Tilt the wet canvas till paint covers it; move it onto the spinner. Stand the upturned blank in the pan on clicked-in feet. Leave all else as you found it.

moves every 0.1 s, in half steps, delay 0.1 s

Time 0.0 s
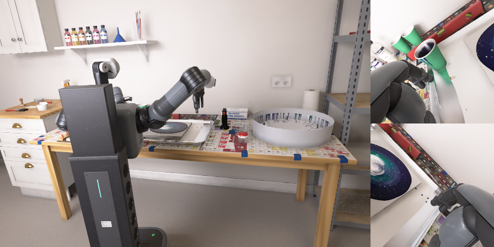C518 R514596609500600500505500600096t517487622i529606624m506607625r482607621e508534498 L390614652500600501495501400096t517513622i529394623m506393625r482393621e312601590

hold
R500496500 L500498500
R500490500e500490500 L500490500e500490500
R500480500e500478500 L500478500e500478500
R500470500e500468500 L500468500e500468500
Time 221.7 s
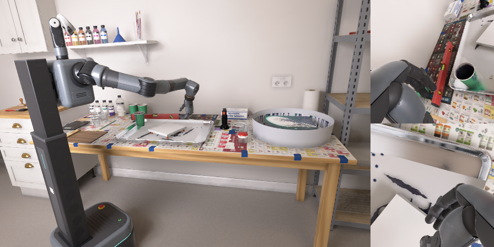C518 R489608633434548557537588468020t517528624i525565624m506565625r486565621e450547546 L346566704500600500413500450058t517490623i527416624m506416624r487460566e264576664

hold
hold
Rt500499500i500501500m500501500r500501500
R501496498t500494500i501506500m500507500r499507500
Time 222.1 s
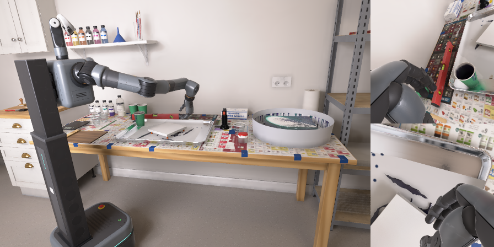C518 R489608633434548557537588468020t517528624i525565624m506565625r486565621e450547546 L346566704500600500413500450058t517490623i527416624m506416624r487460566e264576664

R504490495t500488500i501512500m500512500r499512500
R509480492t500484500i501516500m500516500r499514500
R510474490t500482500i502517500m500517500r499516500
R512470489t500482500i502517500m500518500r498518500
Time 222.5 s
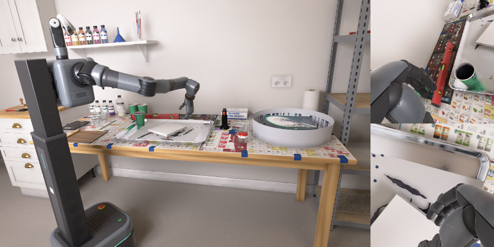C518 R490606632434548557537588469042t517518624i526576625m506576625r485576621e450546546 L346566704500600500413500450058t517490623i527416624m506416624r487460566e264576664

R513470487t500482500i502517500m500518500r498519500
R513470487t500482499i501516500m500518500r499515500
R513470487t500486498m500514500r499513500
R513470487i501507499
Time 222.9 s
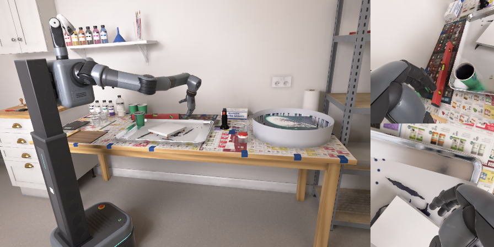C518 R493600629434548557537588468088t517495624i528599625m506599625r483598621e450543545 L346566704500600500413500450058t517490623i527416624m506416624r487460566e264576664

R512472489r500505500
R509480492
R507486495
hold
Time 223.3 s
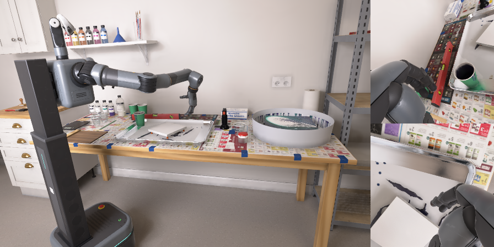C518 R495594627434548557537588468096t517487622i529604624m506607625r482607621e451541544 L346566704500600500413500450058t517490623i527416624m506416624r487460566e264576664

hold
hold
hold
hold
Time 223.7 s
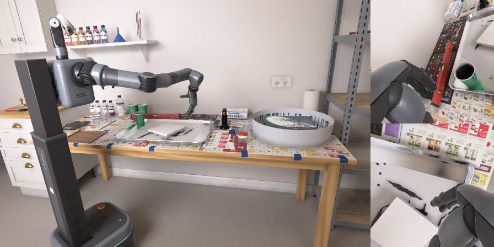C518 R496593627434548557537588468096t517487622i529604624m506607625r482607621e451541544 L346566704500600500413500450058t517490623i527416624m506416624r487460566e264576664

hold
hold
hold
hold
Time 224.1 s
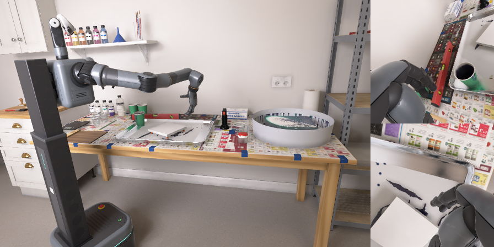C518 R496593627434548557537588468096t517487622i529604624m506607625r482607621e451541544 L346566704500600500413500450058t517490623i527416624m506416624r487460566e264576664

hold
hold
hold
hold
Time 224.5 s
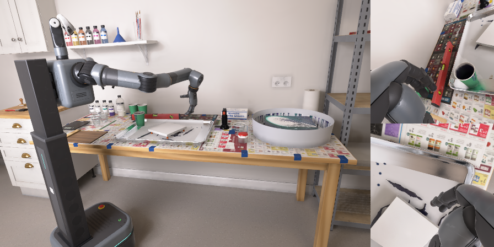C518 R496593627434548557537588468096t517487622i529604624m506607625r482607621e451541544 L346566704500600500413500450058t517490623i527416624m506416624r487460566e264576664

hold
hold
hold
hold
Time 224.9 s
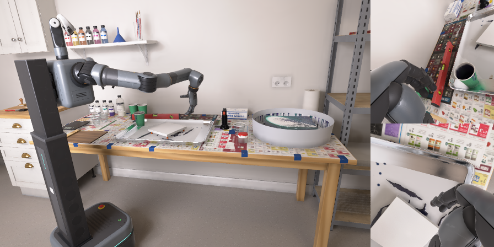C518 R496593627434548557537588468096t517487622i529604624m506607625r482607621e451541544 L346566704500600500413500450058t517490623i527416624m506416624r487460566e264576664

done
